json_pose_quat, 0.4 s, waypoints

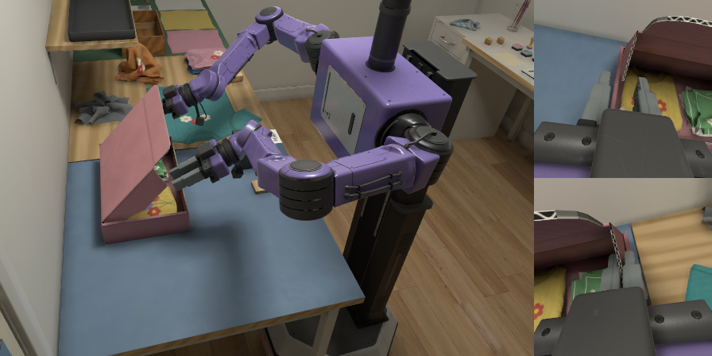R 571 -340 163, 91 -7 -42, -8 -100 0, 7. L 534 -9 184, 90 -1 -43, -1 -100 0, 31. Base. Camera 632 825 896, -28 -71 -64, -95 31 7
{"right": {"position": [0.571, -0.340, 0.163], "rotation": [0.020, 0.842, -0.033, 0.539], "gripper": 0.007}, "left": {"position": [0.534, -0.009, 0.184], "rotation": [0.001, 0.845, -0.005, 0.535], "gripper": 0.031}, "base": [0.000, 0.000, 0.000]}

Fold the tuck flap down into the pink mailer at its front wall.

{"right": {"position": [0.571, -0.339, 0.163], "rotation": [0.022, 0.844, -0.034, 0.535], "gripper": 0.006}, "left": {"position": [0.526, 0.025, 0.186], "rotation": [0.062, 0.850, -0.135, 0.505], "gripper": 0.035}, "base": [0.000, 0.000, -0.001]}
